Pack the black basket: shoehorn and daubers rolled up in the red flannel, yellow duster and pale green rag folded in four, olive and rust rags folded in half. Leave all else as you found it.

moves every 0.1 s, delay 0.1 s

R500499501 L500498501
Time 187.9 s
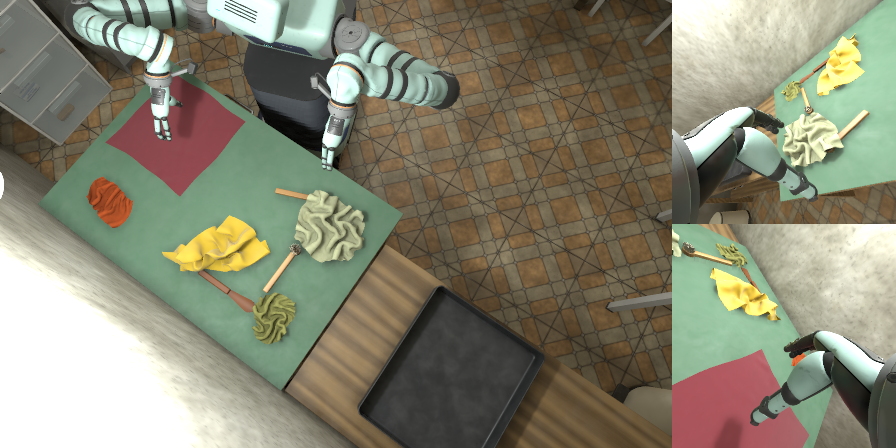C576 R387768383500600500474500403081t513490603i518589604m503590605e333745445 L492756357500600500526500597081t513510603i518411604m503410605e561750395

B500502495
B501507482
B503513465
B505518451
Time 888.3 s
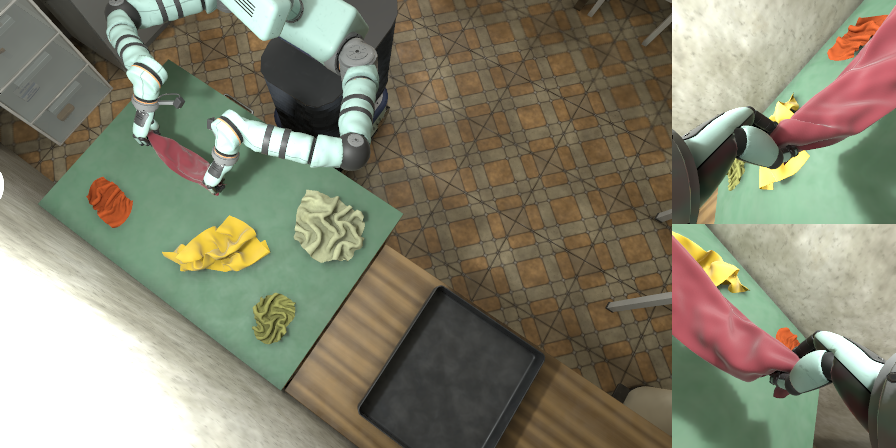C576 R371780375500600500443500418000t513533604i514546605m503543605e351758458 L418780343500600499557501582000t516464603i519453606m505460603e506748353

B500504500
B500503500
B500504500
B500504500
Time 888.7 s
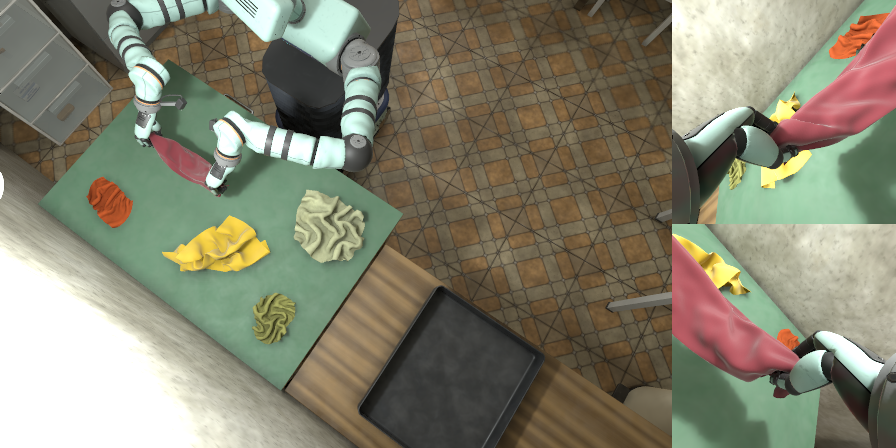C576 R372780374500600500443500418000t513533604i514546605m503543605e352758457 L419780342500600500557501582000t516464603i519453606m505460603e507748352

B500504500
B500505500
B501505500
B501505500
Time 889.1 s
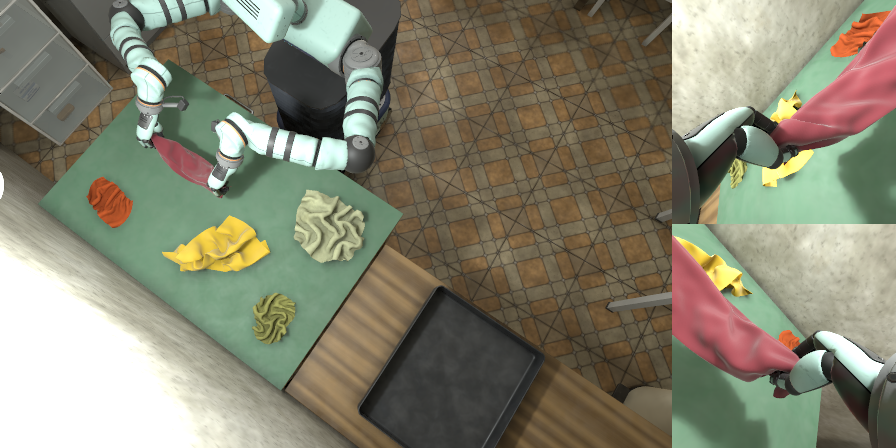C576 R374780373500600500443500418000t513533604i514546605m503543605e354758456 L421780341500600499557501582000t516464603i519453606m505460603e509748351

B500505500
B500505500
B500506500
B500506500
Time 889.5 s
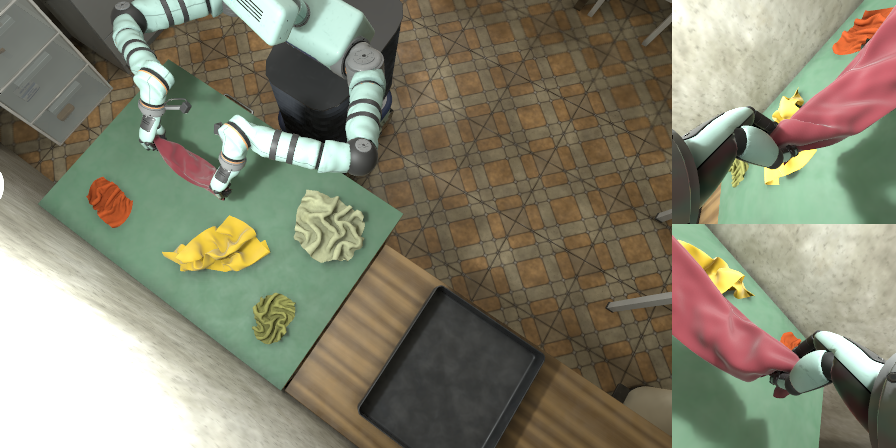C576 R376780372500600500443500418000t513533604i514546605m503543605e356758455 L422780339500600499557501582000t516464603i519453606m505460603e511748350

B500505500
B501505500
B501505500
B500505500
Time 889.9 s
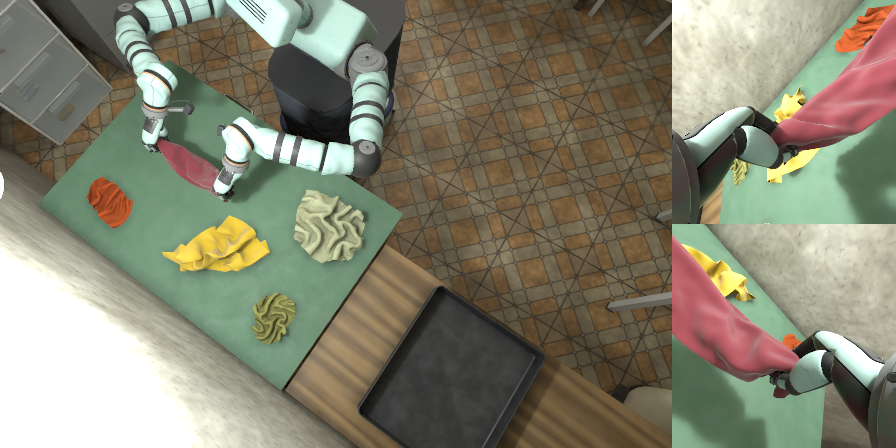C576 R378780370500600500443500418000t513533604i514546605m503543605e357758453 L424780338500600499557501582000t516464603i519453606m505460603e512748348

B500505500
B500505500
B500505500
B500505500
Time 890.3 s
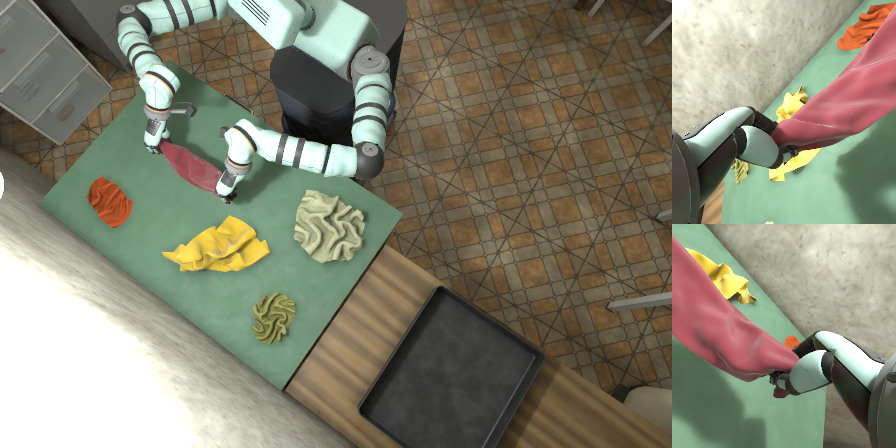C576 R380780369500600500443500418000t513533604i514546605m503543605e359758452 L426780336500600499557501582000t516464603i519453606m505460603e514748347

B500504500
B500504500
B500504500
B500504500
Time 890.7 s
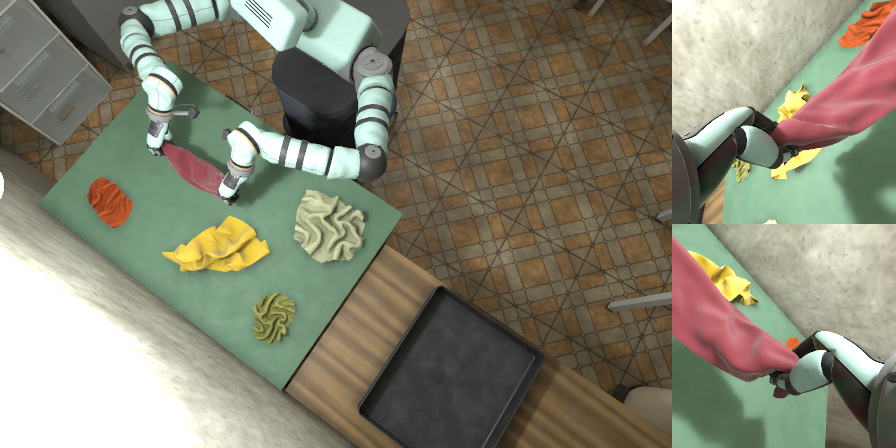C576 R381780368500600500443500418000t513533604i514546605m503543605e361758451 L428780335500600500557501582000t516464603i519453606m505460603e516748346

B501503500
B501503500
hold
B500502500
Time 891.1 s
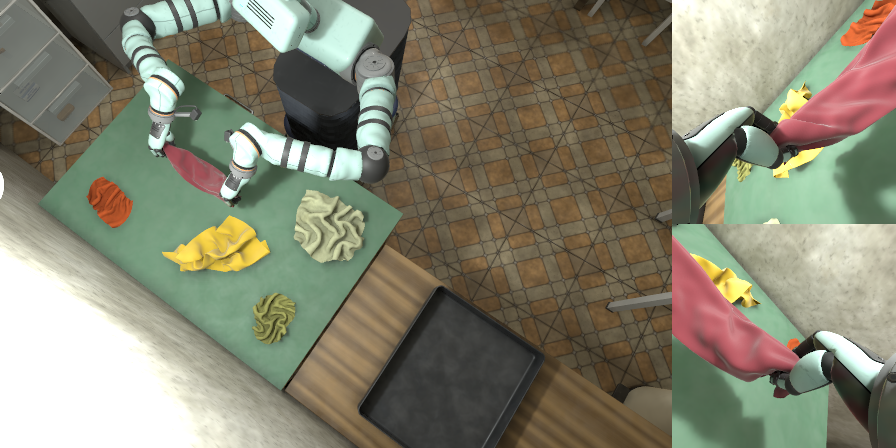C576 R382780367500600500443500418000t513533604i514546605m503543605e361758450 L429781334500600500557501582000t516464603i519453606m505460603e517748345

hold
B500501500
hold
B500501500
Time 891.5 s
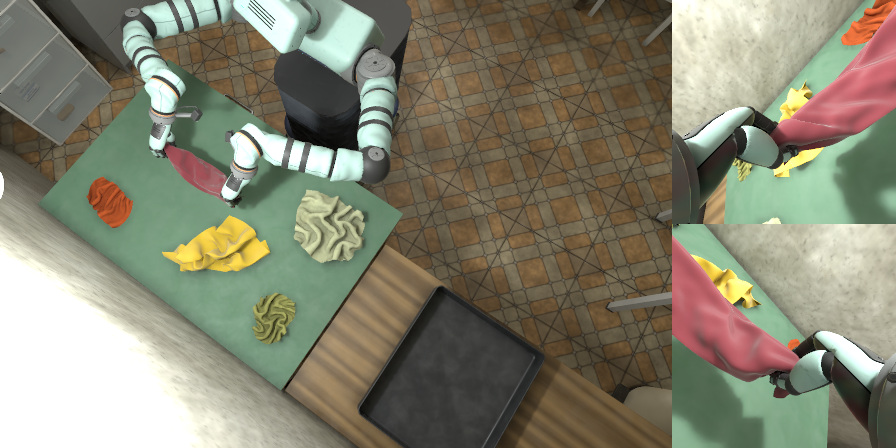C576 R383780366500600500443500418000t513533604i514546605m503543605e362758449 L429780334500600499557501582000t516464603i519453606m505460603e517748345

hold
hold
hold
B500501500
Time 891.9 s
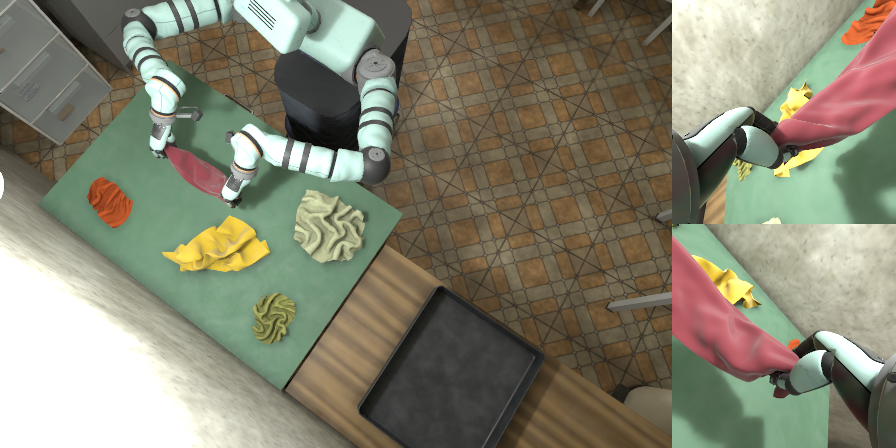C576 R383780366500600500443500418000t513533604i514546605m503543605e362758449 L429780334500600500557501582000t516464603i519453606m505460603e517748345

B500502500
B500502500
B500502500
B500503500
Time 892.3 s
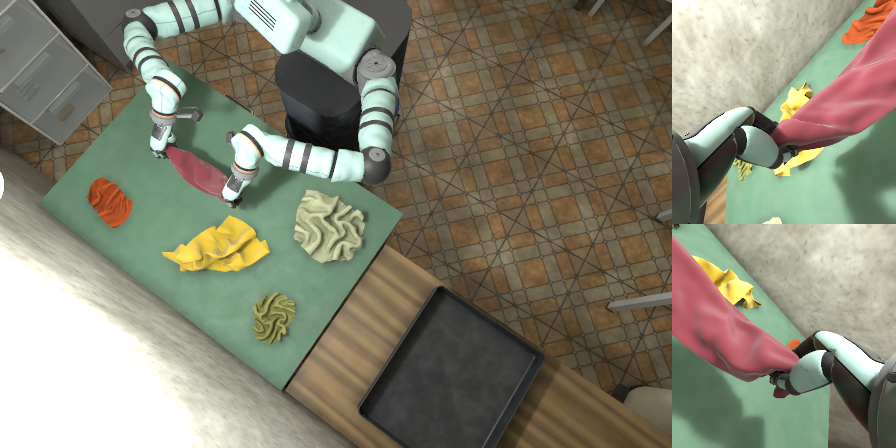C576 R383780366500600500443500418000t513533604i514546605m503543605e363758449 L430780333500600500557501582000t516464603i519453606m505460603e518748344

B500503500
B500503500
B500504500
B500504500
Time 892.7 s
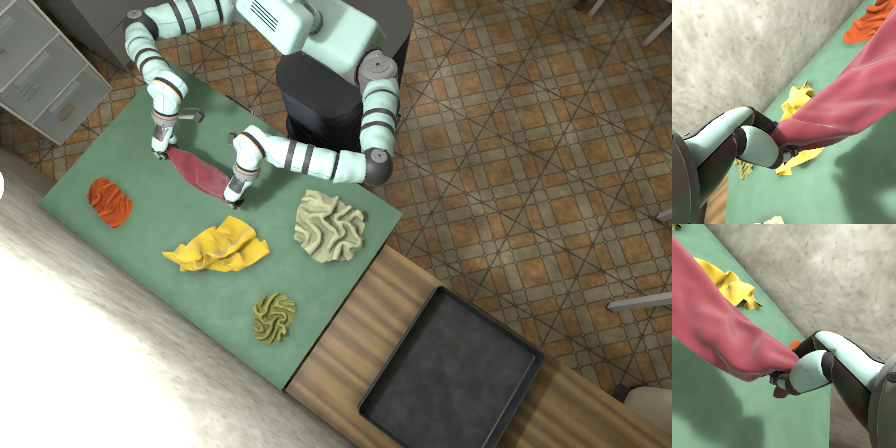C576 R384780365500600500443500418000t513533604i514546605m503543605e364758448 L431780333500600500557501582000t516464603i519453606m505460603e519748343

B500504500
B500505501
B501505500
B501505500
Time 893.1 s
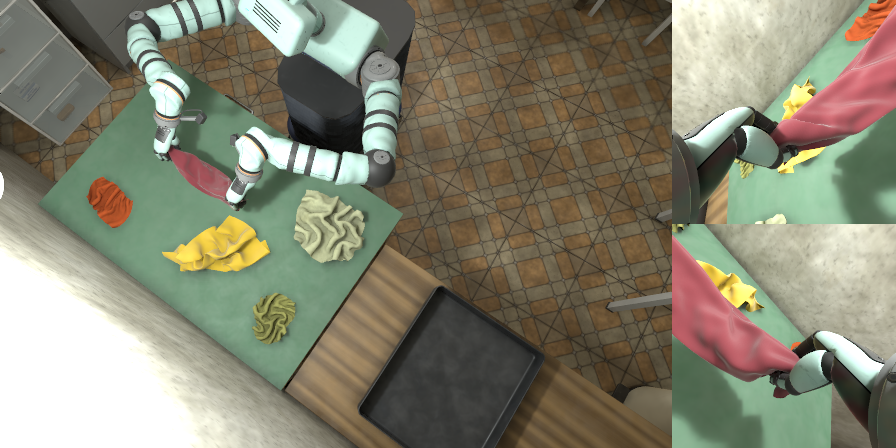C576 R386780364500600500443500418000t513533604i514546605m503543605e366758447 L433780331500600499557501582000t516464603i519453606m505460603e521748342

B500505500
B500505500
B500505500
B500505500
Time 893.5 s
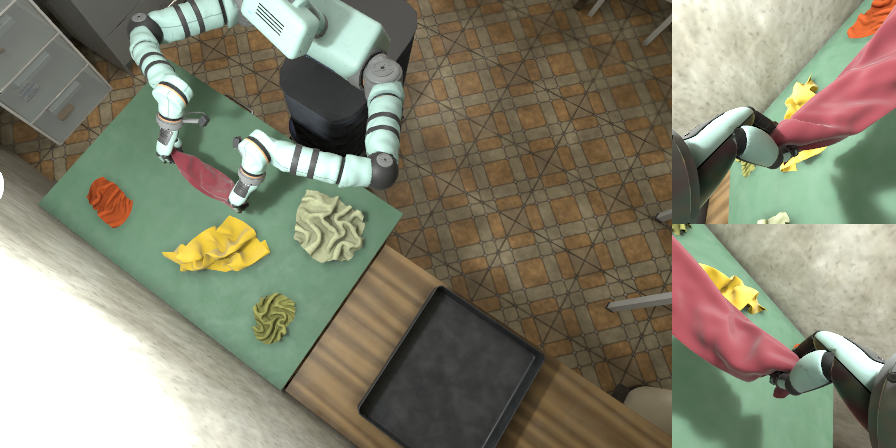C576 R388780362500600500443500418000t513533604i514546605m503543605e367758445 L435780330500600499557501582000t516464603i519453606m505460603e523748341

B500505500
B500505500
B501506500
B501506500
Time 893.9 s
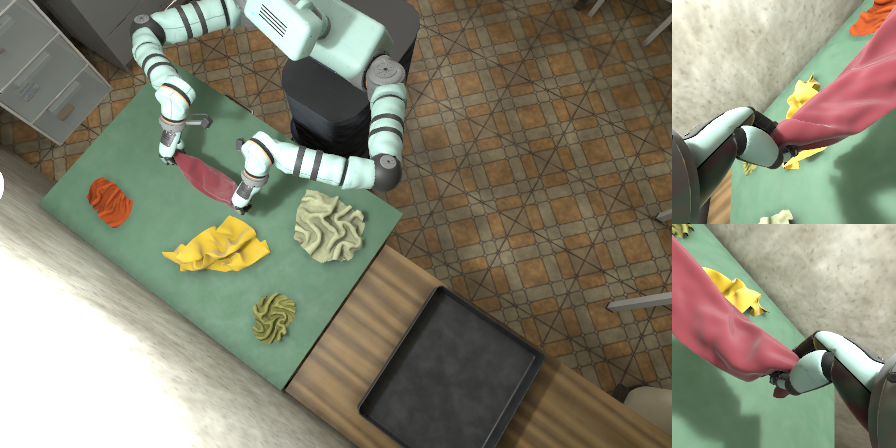C576 R390780361500600500443500418000t513533604i514546605m503543605e369758444 L436780329500600500557501582000t516464603i519453606m505460603e524748339

B500505500
B500505500
B500505500
B500504500
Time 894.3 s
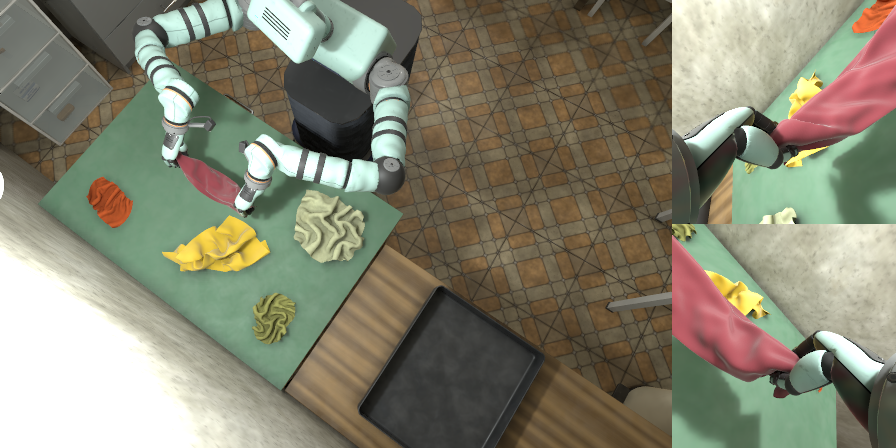C576 R392780360500600500443500418000t513533604i514546605m503543605e371758442 L438780327500600499557501582000t516464603i519453606m505460603e526748338

B500504501
B500505501
B500504500
B501503500
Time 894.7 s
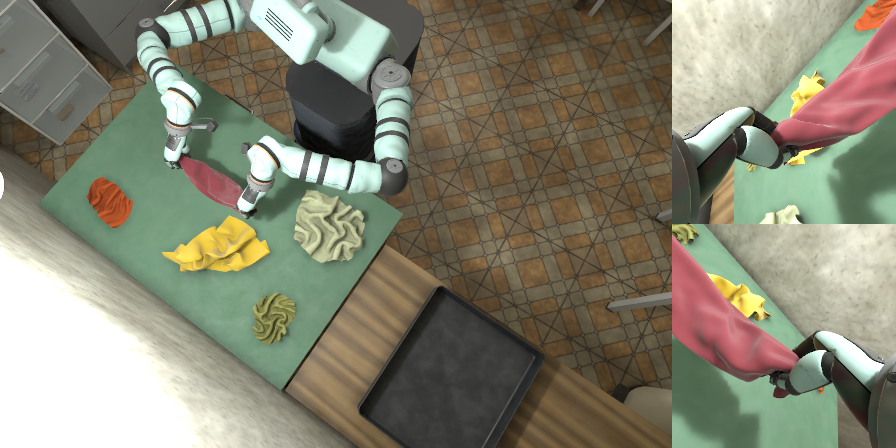C576 R393780358500600500443500418000t513533604i514546605m503543605e373758441 L440780326500600500557501582000t516464603i519453606m505460603e528748337

B501503500
B500503500
B500503500
B500503500
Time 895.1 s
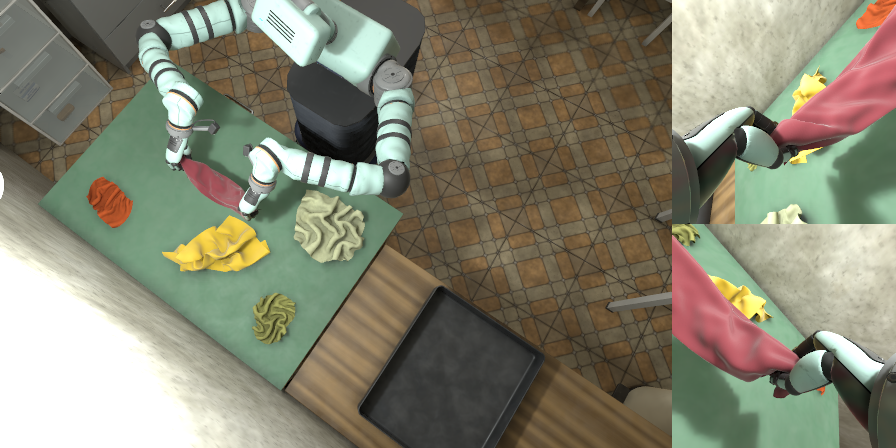C576 R394780357500600500443500418000t513533604i514546605m503543605e374758440 L441781325500600500557501582000t516464603i519453606m505460603e529748336

hold
B500502500
hold
hold
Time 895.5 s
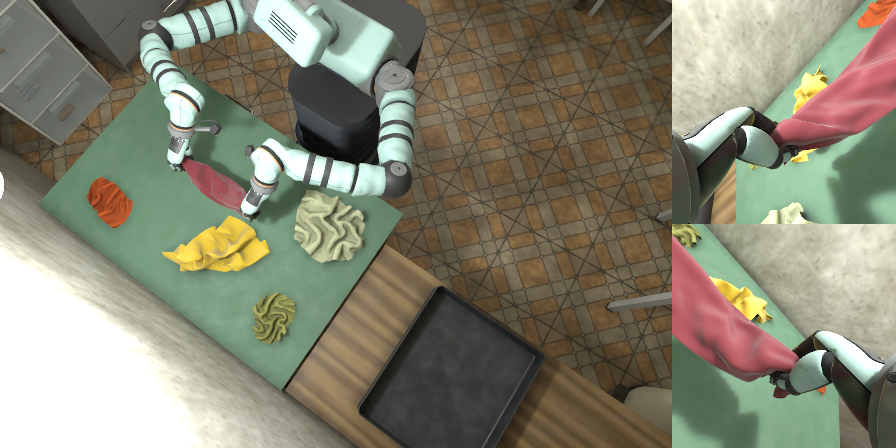C576 R395780357500600500443500418000t513533604i514546605m503543605e374758440 L442780324500600499557501582000t516464603i519453606m505460603e530748335

hold
hold
hold
B500501500
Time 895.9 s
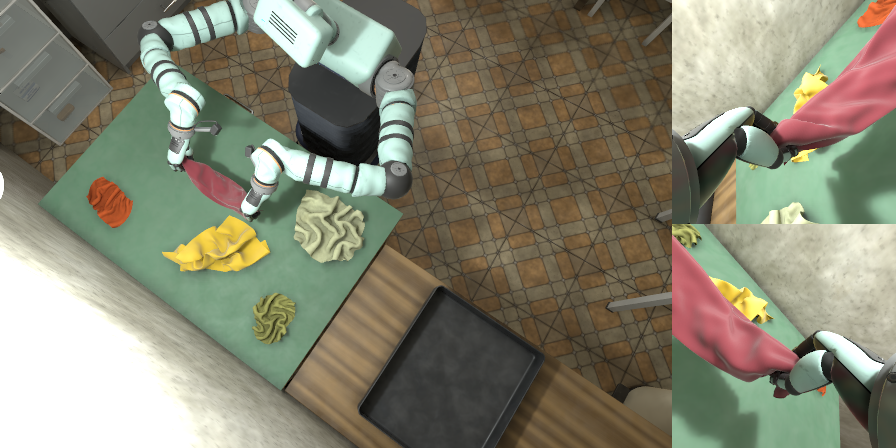C576 R395780357500600500443500418000t513533604i514546605m503543605e374758440 L442780324500600499557501582000t516464603i519453606m505460603e530748335

hold
B500502500
B500503500
hold
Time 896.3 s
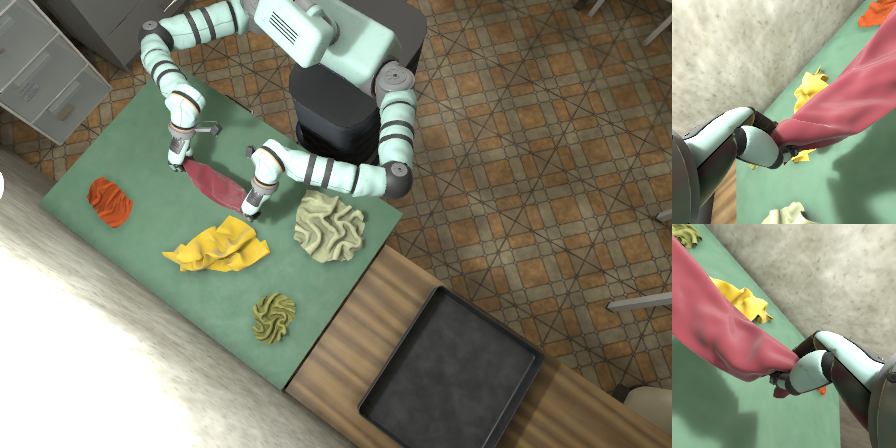C576 R396780356500600500443500418000t513533604i514546605m503543605e375758439 L442780324500600499557501582000t516464603i519453606m505460603e530748335

B500502500
B500503500
B500504500
B500504500
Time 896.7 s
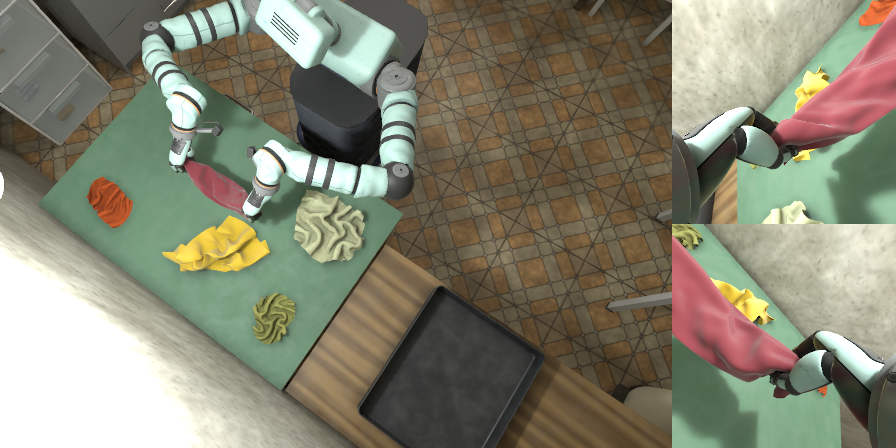C576 R396780356500600500443500418000t513533604i514546605m503543605e376758439 L443780323500600499557501582000t516464603i519453606m505460603e531748334

B501504500
B501504500
B500505500
B500505500
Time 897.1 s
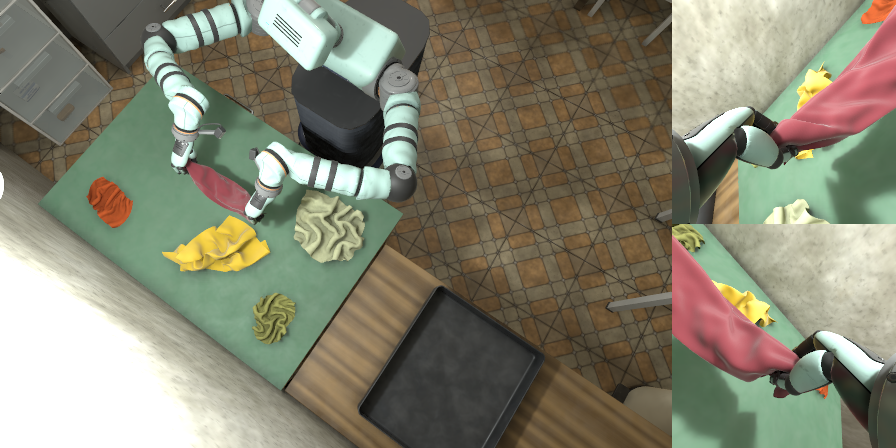C576 R398780354500600500443500418000t513533604i514546605m503543605e377758437 L445781322500600500557501582000t516464603i519453606m505460603e533748333

B500505500
B500505500
B500505500
B500505500
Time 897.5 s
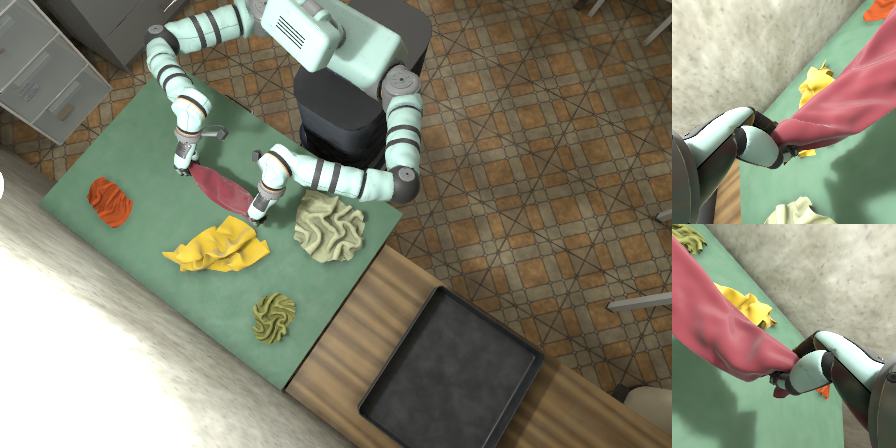C576 R400780353500600500443500418000t513533604i514546605m503543605e379758436 L447780321500600499557501582000t516464603i519453606m505460603e535748332

B501505500
B501505500
B500506500
B500506500
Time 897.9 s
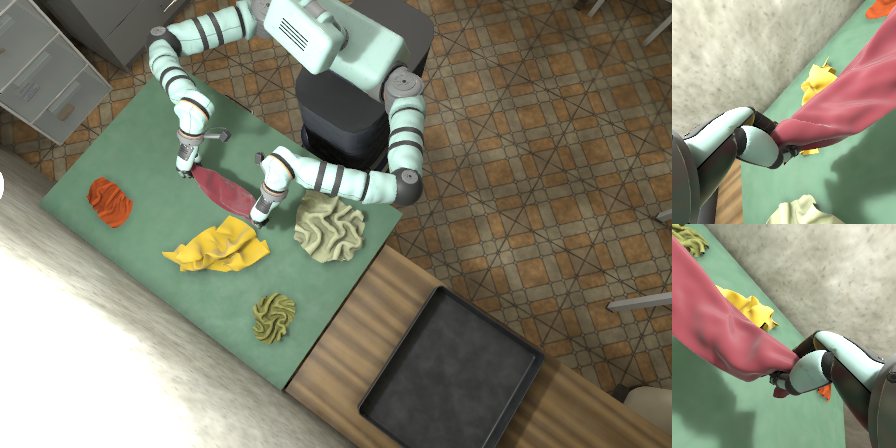C576 R401780352500600500443500418000t513533604i514546605m503543605e381758434 L448780319500600500557501582000t516464603i519453606m505460603e536748330

B500505500
B500505500
B500505500
B500505500
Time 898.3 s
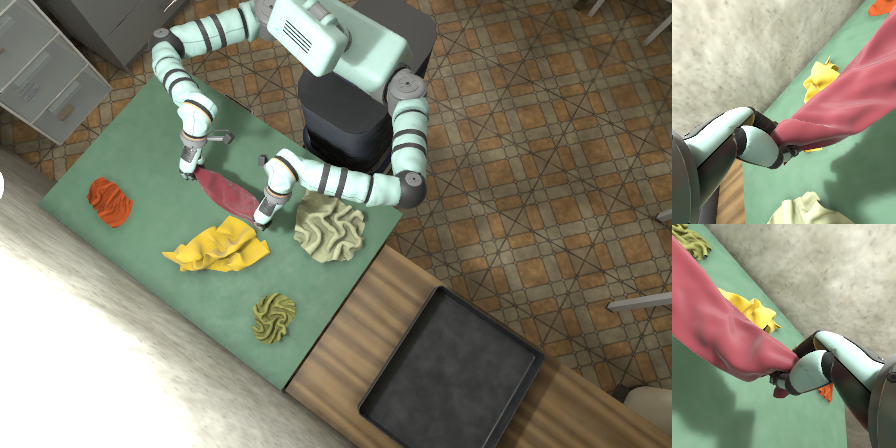C576 R404780350500600500443500418000t513533604i514546605m503543605e383758433 L450780318500600499557501582000t516464603i519453606m505460603e538748329

B500505501
B501504500
B501504500
B500504500
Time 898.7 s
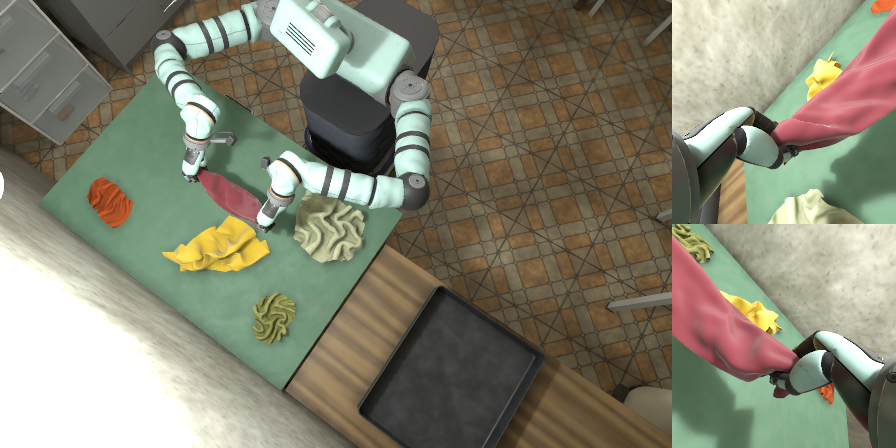C576 R405780349500600500443500418000t513533604i514546605m503543605e385758432 L452780317499600500557501582000t516464603i519453606m505460603e540748327

B500504500
B500504500
B500503500
B500503500
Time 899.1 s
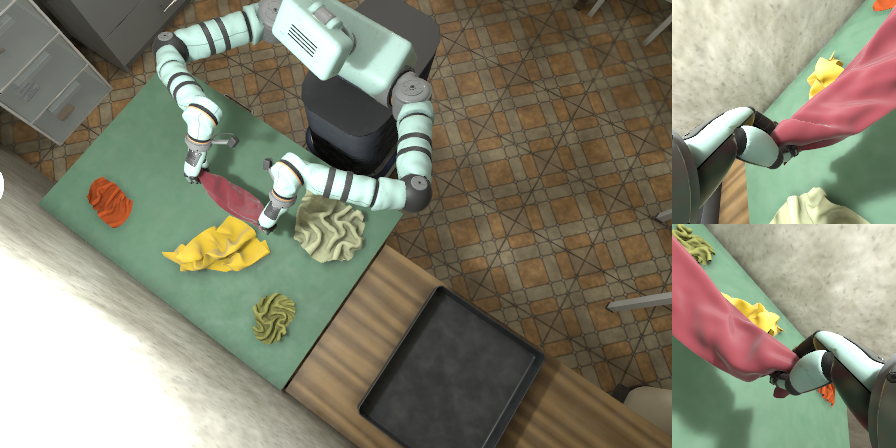C576 R407780348500600500443500418000t513533604i514546605m503543605e386758431 L453780316500600500557501582000t516464603i519453606m505460603e541748327

hold
B500502500
B500502500
hold
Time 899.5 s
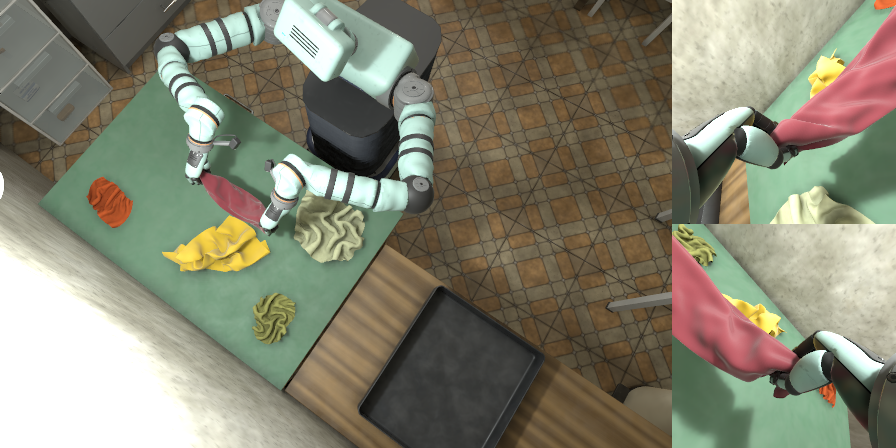C576 R407780347500600500443500418000t513533604i514546605m503543605e387758430 L454780315500600499557501582000t516464603i519453606m505460603e542748326

B500501500
hold
hold
hold
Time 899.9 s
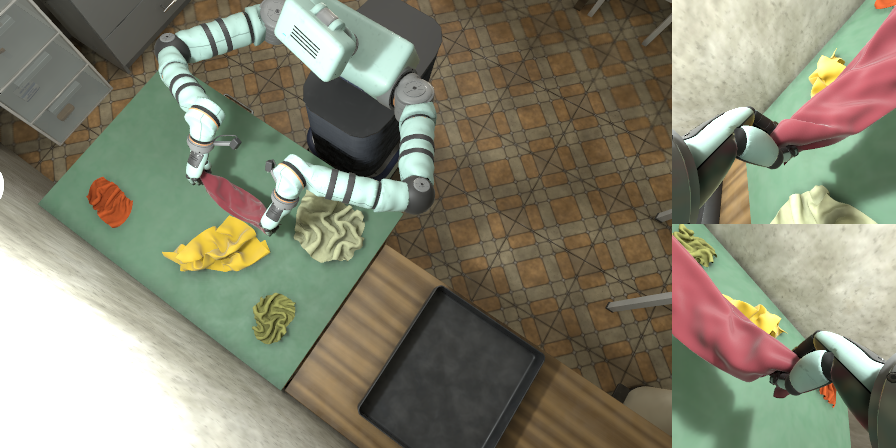C576 R408780347500600500443500418000t513533604i514546605m503543605e387758430 L455780315500600500557501582000t516464603i519453606m505460603e542748326

B500501500
hold
B500501500
B500502500
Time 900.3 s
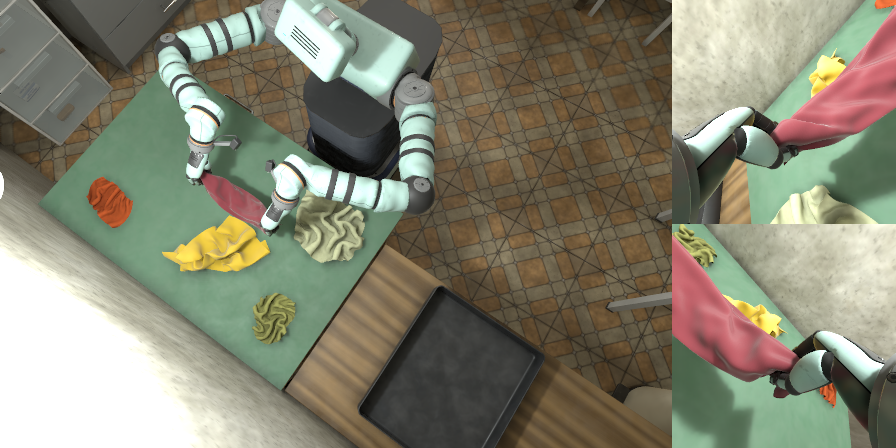C576 R408780347500600500443500418000t513533604i514546605m503543605e387758430 L455780315500600500557501582000t516464603i519453606m505460603e543748326

B500503500
B500503500
B501503500
B501503500
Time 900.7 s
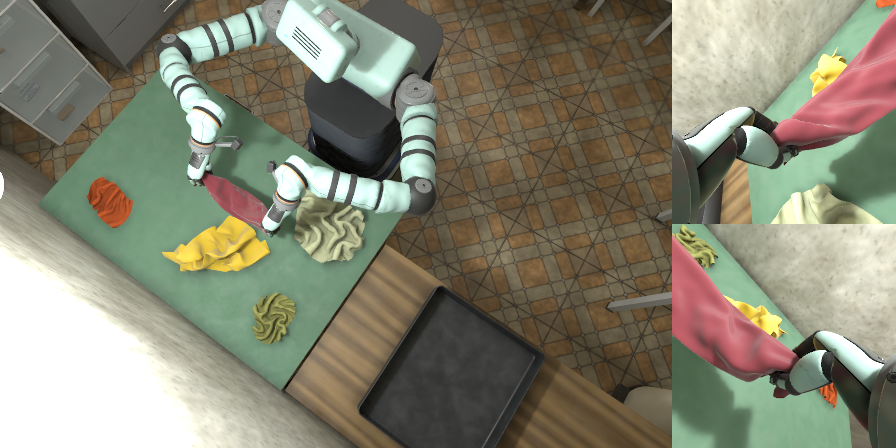C576 R409780346500600500443500418000t513533604i514546605m503543605e388758429 L456780314500600499557501582000t516464603i519453606m505460603e544748325

B500503500
B500504500
B500504500
B500504500
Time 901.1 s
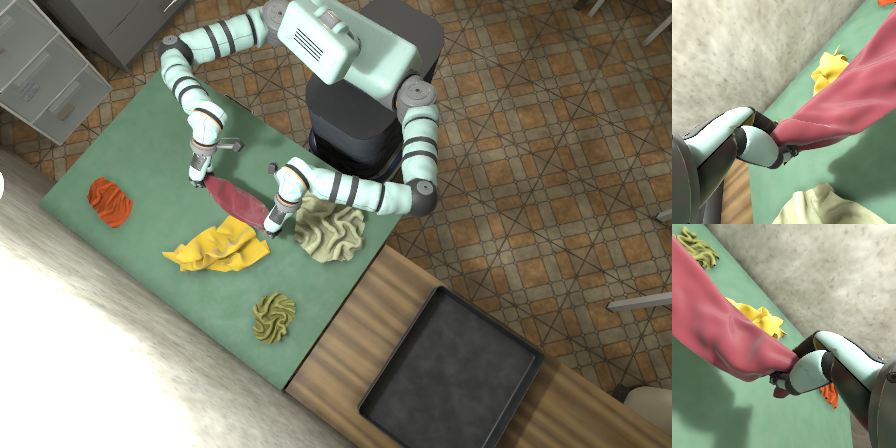C576 R410780345500600500443500418000t513533604i514546605m503543605e389758428 L457780313500600499557501582000t516464603i519453606m505460603e545748324

B500505501
B500505500
B500505500
B500505500
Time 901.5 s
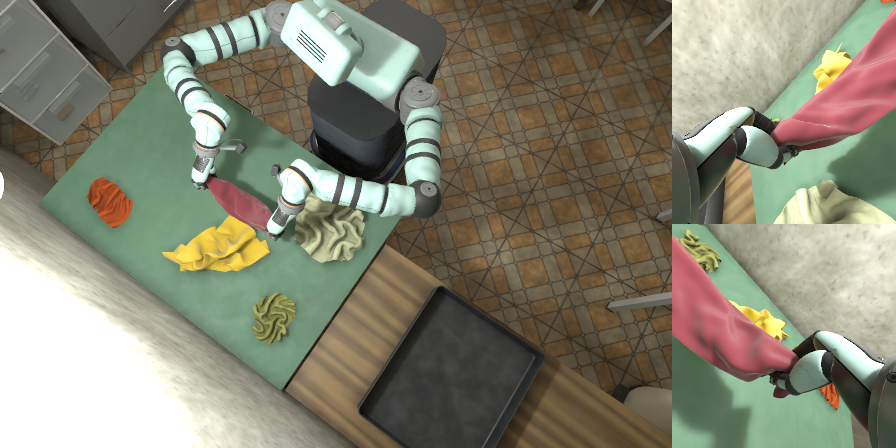C576 R412780344500600500443500418000t513533604i514546605m503543605e391758427 L459780312500600500557501582000t516464603i519453606m505460603e547748323

B501505500
B501505500
B500505500
B500505500
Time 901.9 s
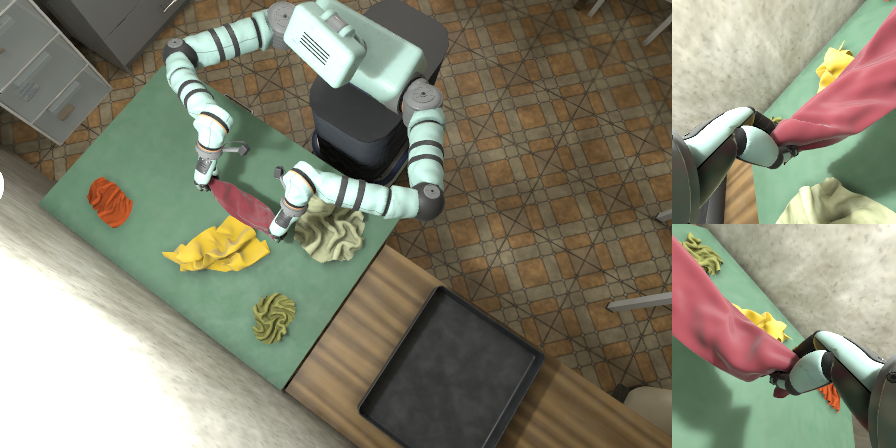C576 R413780342500600500443500418000t513533604i514546605m503543605e393758425 L460781310500600500557501582000t516464603i519453606m505460603e548748321

B500506500
B500506500
B500505500
B500505500
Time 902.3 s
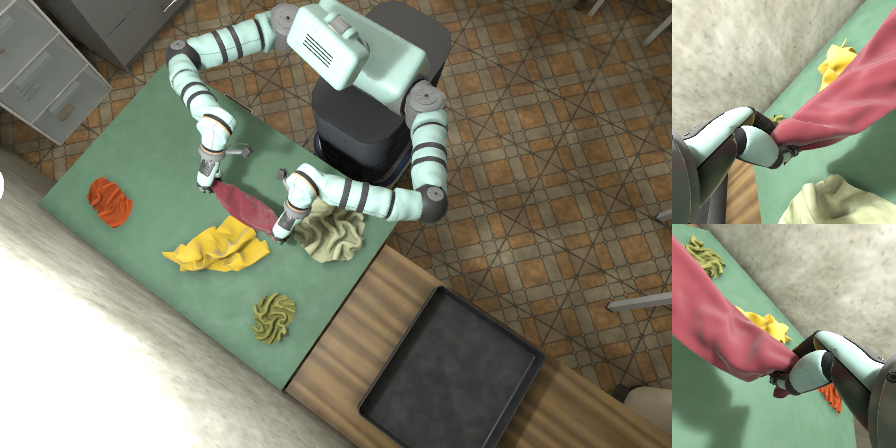C576 R416780341500600500443500418000t513533604i514546605m503543605e395758424 L462780309500600500557501582000t516464603i519453606m505460603e550748320

B501505500
B501505500
B500505501
B500504500
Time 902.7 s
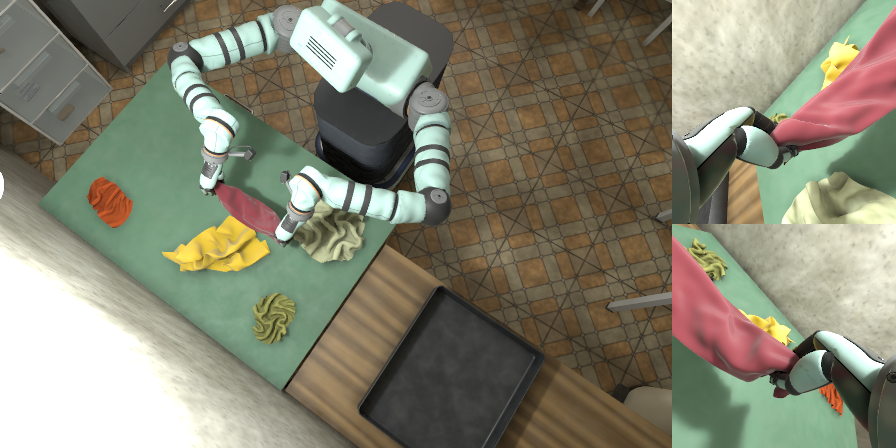C576 R417780340500600500443500418000t513533604i514546605m503543605e397758422 L464780307500600500557501582000t516464603i519453606m505460603e552748318

B500504500
B500504500
B500504500
B500503500
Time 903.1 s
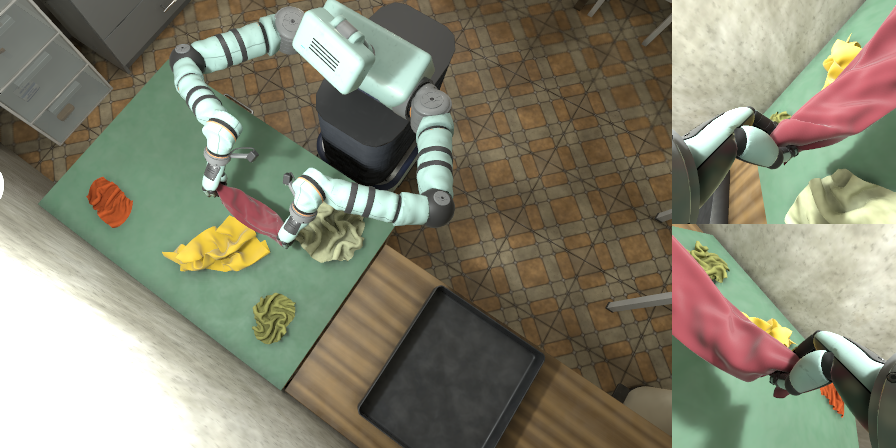C576 R419780339500600500443500418000t513533604i514546605m503543605e398758421 L466780306500600499557501582000t516464603i519453606m505460603e554748317

B500503500
B500503500
B500502500
B500502500
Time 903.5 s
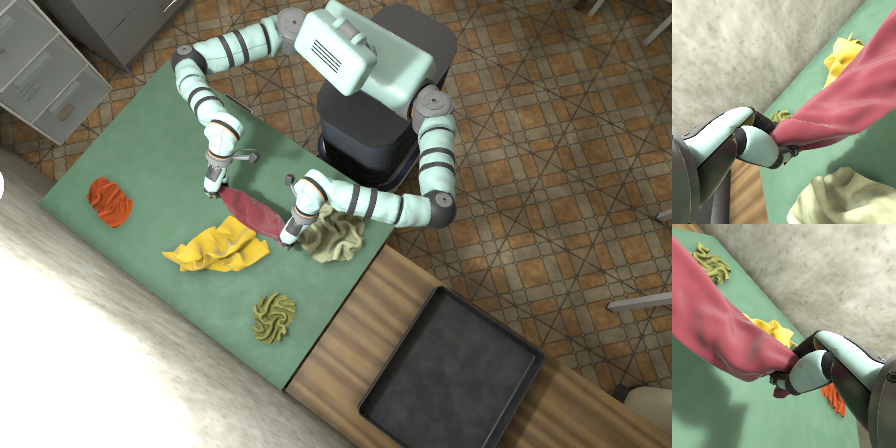C576 R420780338500600500443500418000t513533604i514546605m503543605e399758421 L467780306500600500557501582000t516464603i519453606m505460603e554748317

hold
B500501500
hold
B501501500
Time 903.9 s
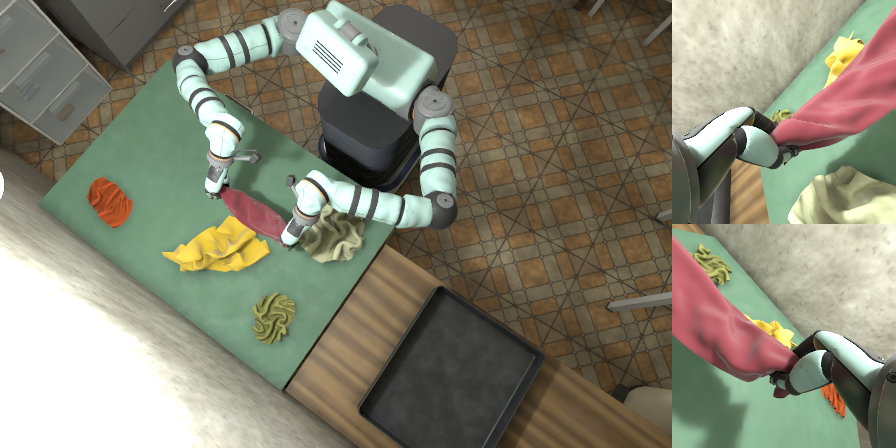C576 R420780338500600500443500418000t513533604i514546605m503543605e399758420 L467780305500600500557501582000t516464603i519453606m505460603e555748316

hold
hold
hold
B500501500
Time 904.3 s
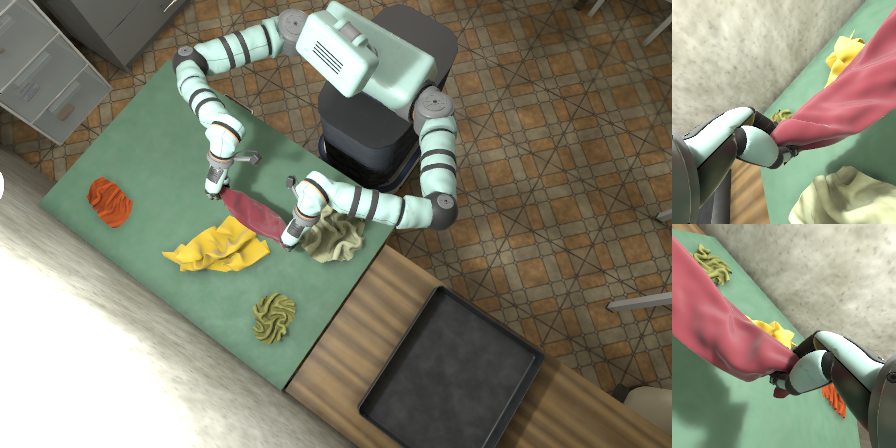C576 R420780337500600500443500418000t513533604i514546605m503543605e399758420 L467781305500600500557501582000t516464603i519453606m505460603e555748316

B500502500
B500502500
B500503500
B500503500
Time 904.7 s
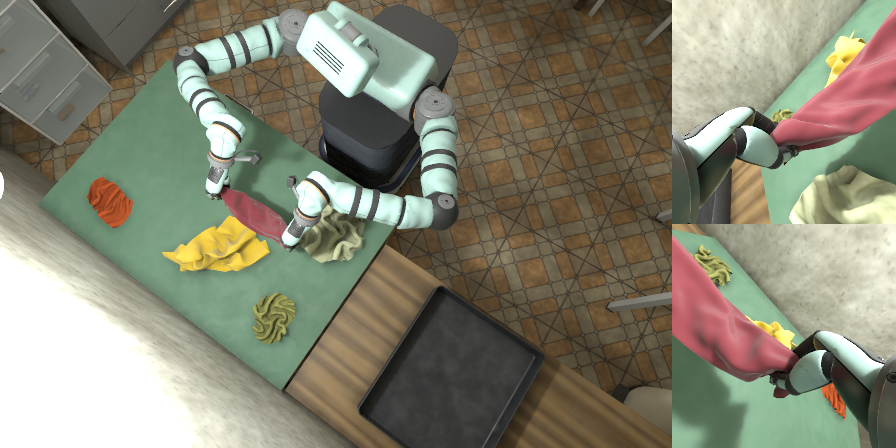C576 R421780337500600500443500418000t513533604i514546605m503543605e400758420 L468780304500600500557501582000t516464603i519453606m505460603e556748316

B500503500
B500503500
B500504500
B500504500
